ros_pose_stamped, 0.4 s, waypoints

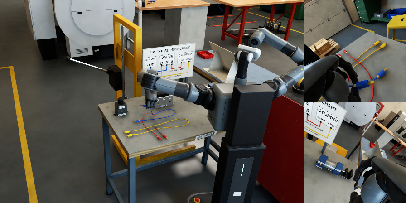R 405 -152 362, -2 4 -100, 100 7 -2, 12, tips 17 26 107, 26 67 109, 6 44 75, -13 40 67. L 345 476 83, 3 20 -98, 99 14 6, 0, tips 17 -34 107, 25 -53 109, 6 -45 64, -14 -43 57. Base. Camera -1375 718 1070, 87 -14 -48, -14 -99 3
right_pose: {position: {x: 0.4052, y: -0.1524, z: 0.3618}, orientation: {x: -0.683, y: -0.730, z: -0.009, w: 0.021}}
right_gripper: {position: 0.0123}
right_thumb: {thumb_x: 0.0174, thumb_y: 0.0263, thumb_z: 0.1071}
right_index: {index_x: 0.0258, index_y: 0.0666, index_z: 0.1087}
right_middle: {middle_x: 0.0056, middle_y: 0.0437, middle_z: 0.0748}
right_ring: {ring_x: -0.0131, ring_y: 0.0404, ring_z: 0.0666}
left_pose: {position: {x: 0.3454, y: 0.4764, z: 0.0830}, orientation: {x: -0.652, y: -0.752, z: -0.087, w: 0.053}}
left_gripper: {position: 0.0000}
left_thumb: {thumb_x: 0.0169, thumb_y: -0.0344, thumb_z: 0.1072}
left_index: {index_x: 0.0245, index_y: -0.0534, index_z: 0.1087}
left_middle: {middle_x: 0.0056, middle_y: -0.0446, middle_z: 0.0642}
left_ring: {ring_x: -0.0135, ring_y: -0.0426, ring_z: 0.0571}
base: {forward: 0.0000, left: 0.0000, turn_left: 0.000}

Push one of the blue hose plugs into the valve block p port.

right_pose: {position: {x: 0.4048, y: -0.1527, z: 0.3619}, orientation: {x: -0.683, y: -0.730, z: -0.009, w: 0.021}}
right_gripper: {position: 0.0124}
right_thumb: {thumb_x: 0.0175, thumb_y: 0.0262, thumb_z: 0.1072}
right_index: {index_x: 0.0255, index_y: 0.0667, index_z: 0.1088}
right_middle: {middle_x: 0.0056, middle_y: 0.0437, middle_z: 0.0741}
right_ring: {ring_x: -0.0131, ring_y: 0.0404, ring_z: 0.0667}
left_pose: {position: {x: 0.3608, y: 0.4040, z: 0.0768}, orientation: {x: -0.807, y: -0.581, z: -0.105, w: 0.026}}
left_gripper: {position: 0.0001}
left_thumb: {thumb_x: 0.0180, thumb_y: -0.0414, thumb_z: 0.1042}
left_index: {index_x: 0.0235, index_y: -0.0464, index_z: 0.1047}
left_middle: {middle_x: 0.0056, middle_y: -0.0453, middle_z: 0.0638}
left_ring: {ring_x: -0.0134, ring_y: -0.0427, ring_z: 0.0570}
